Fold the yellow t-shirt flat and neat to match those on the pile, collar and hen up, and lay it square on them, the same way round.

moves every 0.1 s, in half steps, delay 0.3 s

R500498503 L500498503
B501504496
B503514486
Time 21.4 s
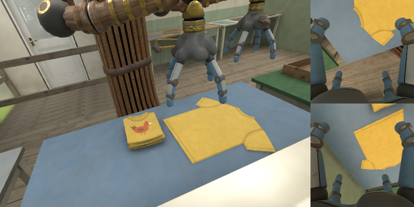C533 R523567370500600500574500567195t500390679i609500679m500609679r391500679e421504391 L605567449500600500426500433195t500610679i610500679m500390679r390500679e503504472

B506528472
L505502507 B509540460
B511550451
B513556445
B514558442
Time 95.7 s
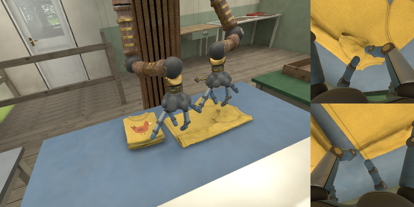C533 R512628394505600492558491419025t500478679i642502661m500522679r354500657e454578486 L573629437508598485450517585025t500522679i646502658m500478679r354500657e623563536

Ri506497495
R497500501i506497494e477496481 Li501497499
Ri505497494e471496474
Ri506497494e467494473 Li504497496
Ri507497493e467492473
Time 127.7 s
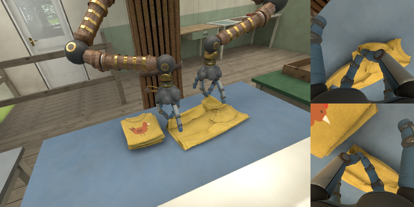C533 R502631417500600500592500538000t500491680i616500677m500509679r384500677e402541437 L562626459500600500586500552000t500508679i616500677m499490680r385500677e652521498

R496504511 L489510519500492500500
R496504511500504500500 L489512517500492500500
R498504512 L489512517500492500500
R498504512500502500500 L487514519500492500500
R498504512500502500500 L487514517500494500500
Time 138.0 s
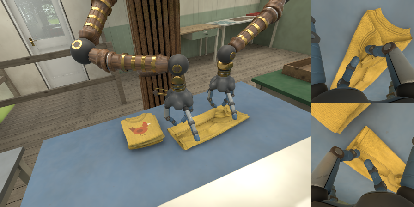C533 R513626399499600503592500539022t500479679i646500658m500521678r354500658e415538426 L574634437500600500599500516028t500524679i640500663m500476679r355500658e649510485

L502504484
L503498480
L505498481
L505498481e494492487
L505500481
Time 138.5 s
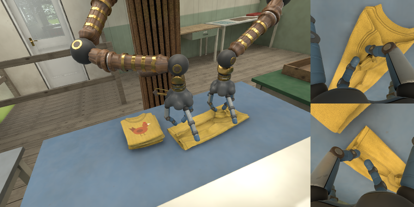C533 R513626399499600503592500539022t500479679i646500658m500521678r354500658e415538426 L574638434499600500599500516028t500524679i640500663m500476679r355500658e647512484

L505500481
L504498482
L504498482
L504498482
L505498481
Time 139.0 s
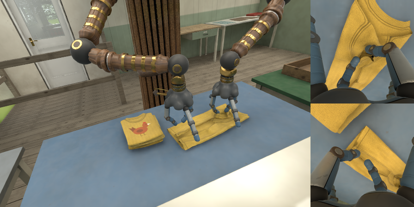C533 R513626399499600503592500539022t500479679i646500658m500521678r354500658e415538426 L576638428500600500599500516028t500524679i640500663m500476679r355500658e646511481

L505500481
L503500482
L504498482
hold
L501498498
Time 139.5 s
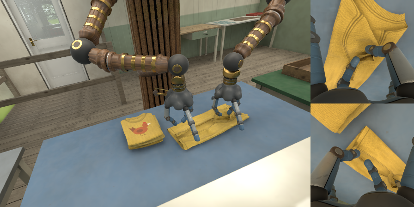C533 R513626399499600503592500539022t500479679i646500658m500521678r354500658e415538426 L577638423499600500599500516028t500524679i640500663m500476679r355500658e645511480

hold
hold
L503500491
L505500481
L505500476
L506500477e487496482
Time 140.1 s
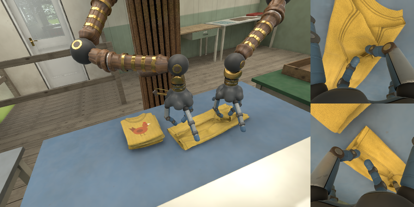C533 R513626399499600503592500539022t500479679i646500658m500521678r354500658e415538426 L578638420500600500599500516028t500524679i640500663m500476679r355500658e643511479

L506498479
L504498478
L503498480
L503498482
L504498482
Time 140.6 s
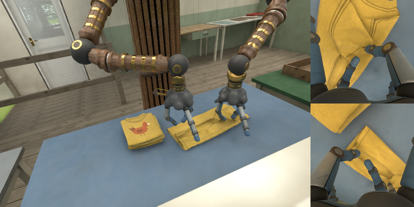C533 R513626399499600503592500539022t500479679i646500658m500521678r354500658e415539426 L579638413500600500599500516028t500524679i640500663m500476679r355500658e641510475

L503498482
L503498482
L502494484
L502486484498498499500
L502478484
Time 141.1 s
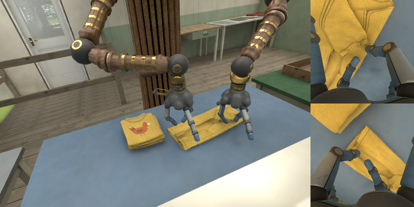C533 R513626399499600503592500539022t500479679i646500658m500521678r354500658e415539426 L580638407499600500599500516028t500524679i640500663m500476679r355500658e638511473

L501470485500498500500
L501466485500498500500e498480489
L499462487500498500500e499478487
L499462487500498500500e500480489
L500476494500498500500
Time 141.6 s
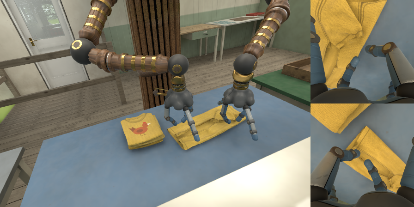C533 R513626399499600503592500539022t500479679i646500658m500521678r354500658e415539426 L580633403500600500598500518028t500524679i640500663m500476679r355500658e638509472

L500490500
hold
hold
R481490506501500496500
R462482510500502494500
R451478512501502492500
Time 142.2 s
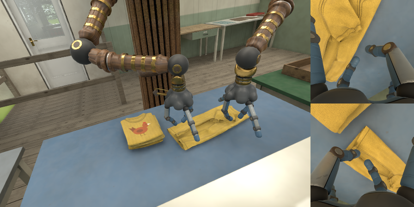C533 R513626399499600503592500539022t500479679i646500658m500521678r354500658e415539426 L580627401500600500598500519028t500524679i640500663m500476679r355500658e639504470

R451478512501502492500
R450480509501502492500
R448484508502502494500
R446488508502502494500
R445490511503502492500
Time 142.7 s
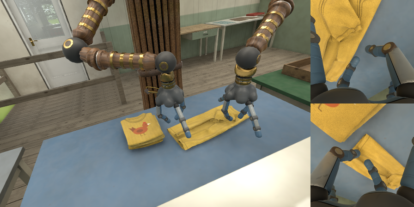C533 R504622401505600504592494538022t500479679i646500658m500521678r354500658e403537432 L580627401500600500598500519028t500524679i640500663m500476679r355500658e639504470

R441492510503502492500
R439494509501502492500
R434498510503502492500
R429500512505502491500
R422500509503502491500
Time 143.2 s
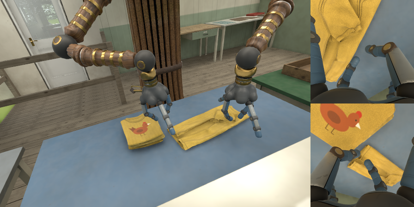C533 R489619403512599505592487536022t500479679i646500658m500521678r354500658e387534443 L580627400500600500598500519028t500524679i640500663m500476679r355500658e639504470

R417500510503500491500
R413500510505500491500
R412502508505502491500
R414504509505502491500
R416504509505502491500
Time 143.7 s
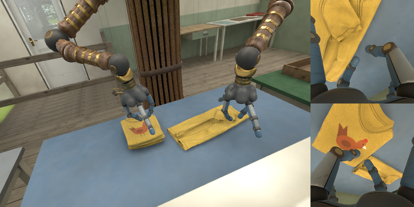C533 R467619406522597508591477534022t500479679i646500658m500521678r354500658e368527462 L580627401500600500598500519028t500524679i640500663m500476679r355500658e639504470

R418502508503502492500e469466538
R423502508503500492500e468450518
R430504506503500491500e474456512
R438506505505502491500e483478517
R447510506505502493500e488480508
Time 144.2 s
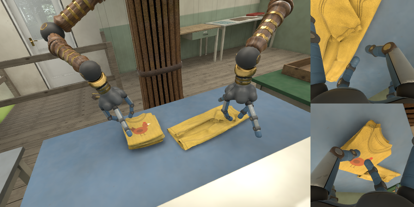C533 R443620407530595511589468532022t500479679i646500658m500521678r354500658e357517475 L580627401500600500598500519028t500524679i640500663m500476679r355500658e639504470

R454516504502500494500e489474494
R458526504502500494500e496488494
R464534504502500494500
R478536502
R489534502501500498500
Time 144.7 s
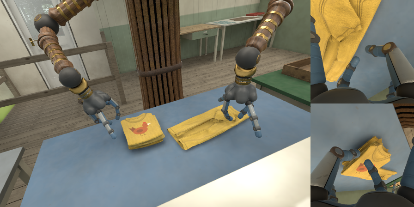C533 R428624408537592514587460530022t500479679i646500658m500521678r354500658e353511478 L580627401500600500598500519028t500524679i640500663m500476679r355500658e639504470

R497532503
R502530505
R505530504
R505528504
R503516503
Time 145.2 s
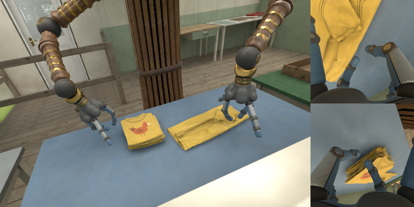C533 R423633408540590515585457529022t500479679i646500658m500521678r354500658e356517479 L580627400500600500598500519028t500524679i640500663m500476679r355500658e639504470

hold
hold
hold
hold
hold
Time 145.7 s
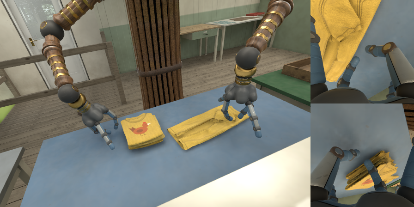C533 R424638409540590515586457529022t500479679i646500658m500521678r354500658e357519478 L580627401500600500598500519028t500524679i640500663m500476679r355500658e639504470

R502496501
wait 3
R507496505
R511492506
R511490506
R509492505
R509496505
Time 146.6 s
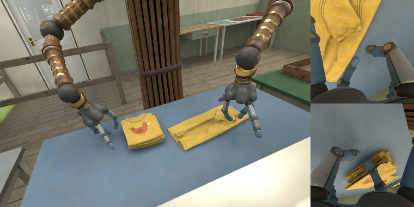C533 R425638409540590515586457529022t500479679i646500658m500521678r354500658e357519478 L580627400500600500598500519028t500524679i640500663m500476679r355500658e639504470

R511496506
R511498506
R511498506
R511498506e502498490
R509498505
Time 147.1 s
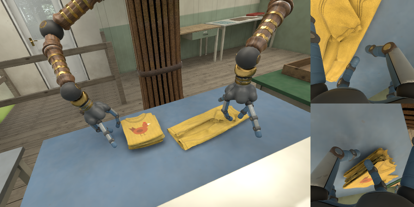C533 R427637410540590515586457529022t500479679i646500658m500521678r354500658e357519478 L580627401500600500598500519028t500524679i640500663m500476679r355500658e639504470

R509498505
R511498506
R511498506m500501501
R511498506
hold
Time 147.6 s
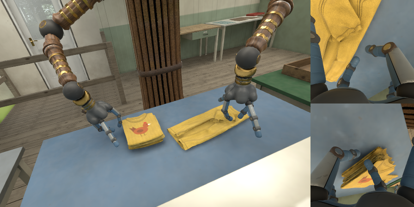C533 R429637410540590515586457529021t500479679i646500658m500520678r354500658e357519478 L580627400500600500598500519028t500524679i640500663m500476679r355500658e639504470

hold
R501498503
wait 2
R496492500
R488486498
R487484495
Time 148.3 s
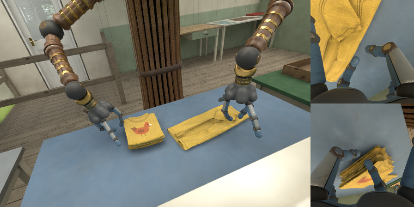C533 R431637411540590515586457529022t500479679i646500658m500521679r354500658e357519478 L580627400500600500598500519028t500524679i640500663m500476679r355500658e639504470

R491482497
R494480498499500502500
R501476498
R506470496498500506500
R511464493495498509500
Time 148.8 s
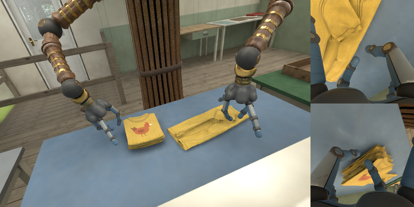C533 R428633410540591515586458529022t500479679i646500658m500521679r354500658e356517478 L580627400500600500598500519028t500524679i640500663m500476679r355500658e639504470

R518458492495498509500
R524456488497498509500
R526458482497498509500
R530460481497498509500e503476456
R533468480495498509500
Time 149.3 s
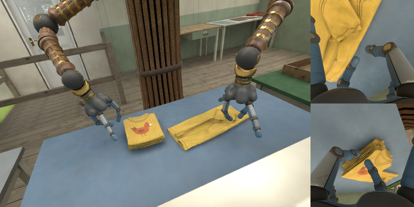C533 R432623407532594512588465532022t500479679i646500658m500521679r354500658e354510474 L580627401500600500598500519028t500524679i640500663m500476679r355500658e639504470

R533478480495498509500
R537486482497498508500
R539492480497496508500
R548498479497496508500
R557498478499498508500
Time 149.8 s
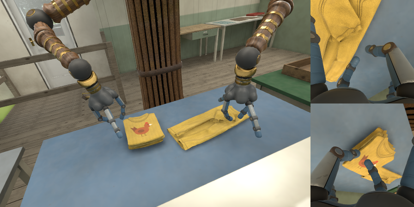C533 R439616401525596509590473534022t500479679i646500658m500521679r354500658e355506466 L580627400500600500598500519028t500524679i640500663m500476679r355500658e639504470

R563498479499498508500
R570498479497496508500
R574498478497496508500
R578498480497498508500
R580496480497498508500
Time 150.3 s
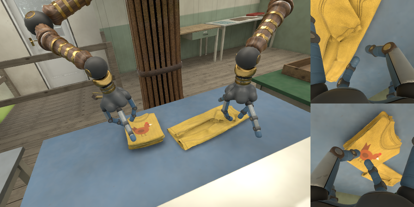C533 R455616394517598509591481538022t500479679i646500658m500521679r354500658e366509447 L580627400500600500598500519028t500524679i640500663m500476679r355500658e639504470

R580496480497496508500e567508429
R580498480497496508500e571506430
R580498480497498508500
R575498483497498508500
R569496485497496508500
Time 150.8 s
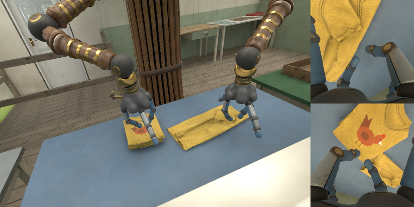C533 R474616388510599508591488540022t500479679i646500658m500521679r354500658e379512433 L580627400500600500598500519028t500524679i640500663m500476679r355500658e639504470

R562496487497496508500
R558498487497496508500
R549500488498498506500
R541500492499498504500
R534502494499496504500
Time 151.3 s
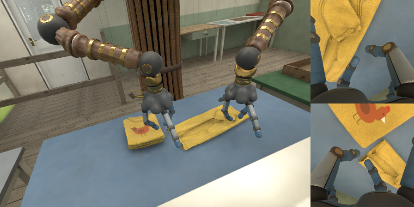C533 R493616383502600507590495543022t500479679i646500658m500521679r354500658e398514418 L580627400500600500598500519028t500524679i640500663m500476679r355500658e639504470

R530504494
R518504498
R506500502500500500500
hold
hold
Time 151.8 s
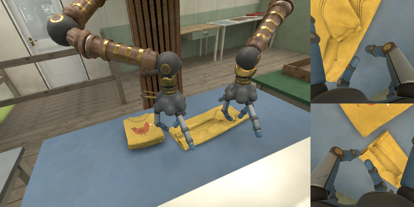C533 R503617380498600506589499545022t500479679i646500658m500521679r354500658e411515411 L580627400500600500598500519028t500524679i640500663m500476679r355500658e639504470

hold
hold
R499500502
hold
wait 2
Ri502500498r498500498
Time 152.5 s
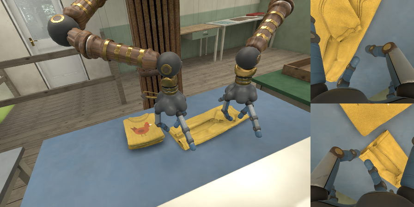C533 R503617380498600506589499545022t500479679i646500658m500521679r354500658e411515411 L580627400500600500598500519028t500524679i640500663m500476679r355500658e639504470

Ri490500508r510500508
hold
Ri489500508r511500508
Ri489500508r511500508
Ri489500507r511500507
Ri489500507r511500507
Ri488500507r512500507
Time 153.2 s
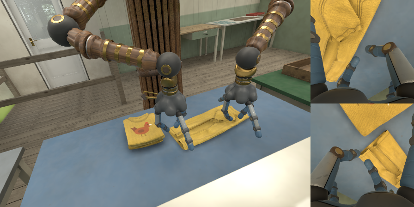C533 R503617380498600506589499545022t500479679i635500666m500521679r365500666e411515411 L580627400500600500598500519028t500524679i640500663m500476679r355500658e639504470

Ri488500506r512500506
Ri488500506r512500506
Ri488500505r512500505
Ri488500505r512500505
Ri487500504r512500504
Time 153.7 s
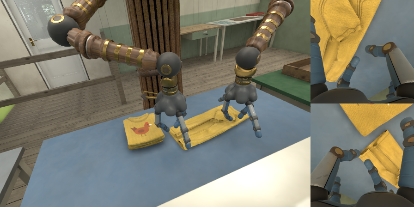C533 R503617380498600506589499545022t500479679i616500677m500521679r384500677e411515411 L580627400500600500598500519028t500524679i640500663m500476679r355500658e639504470

Ri487500504r513500504
Ri487500504r513500504
Ri487500503r513500503
Ri487500503r513500503
Ri487500502r513500502 L500498504t500503500m500497500
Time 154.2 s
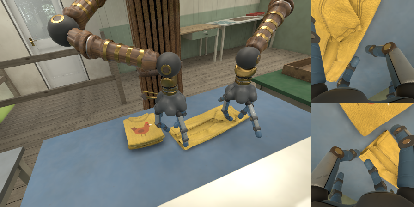C533 R503617380498600506589499545022t500479679i597500684m500521679r402500684e411515411 L580627400500600500598500519028t500524679i640500663m500476679r355500658e639504470

Ri487500502r513500502 L505498515500508500500t500508500m500492500
Ri487500501r513500501 L512498526500516500500t500513500m500486500
Ri487500501r513500501 L516500532500520500500t500516500m500483500
Ri487500500r513500500 L515500533500522500500t500517500m500481500
Ri487500500r513500500 L513498533500522500500t500518500m500481500
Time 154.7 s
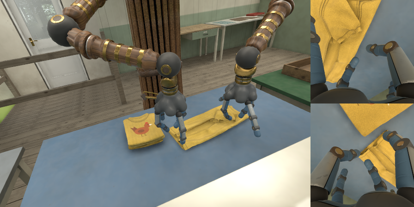C533 R503617380498600506589499545022t500479679i578500687m500521679r422500687e411515411 L581627403500600500599500513042t500531679i640500663m500470678r355500658e641504471

Ri487500499r513500500 L514498531500520500500t500518500m500481500
Ri487500499r513500499 L515500529500520500500t500518500m500481500
Ri487500499r513500499 L513500528500520500500e512488509
Ri487500498r513500498 L513498528500520500500
Ri487500498r513500498 L511498528500520500500
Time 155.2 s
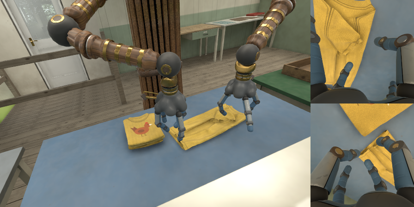C533 R503617380498600506589499545022t500479679i560500687m500521679r439500687e411515411 L585627410500600500600500495093t500557679i640500663m500444678r355500658e645502475

Ri488500497r512500497 L511500528500520500500
Ri488500497r512500497 L511500528500520500500
Ri488500496r512500496 L512500526500522500500
Ri488500496r512500496 L510500525502522501500
Ri488500496r512500496 L511500523502520501500
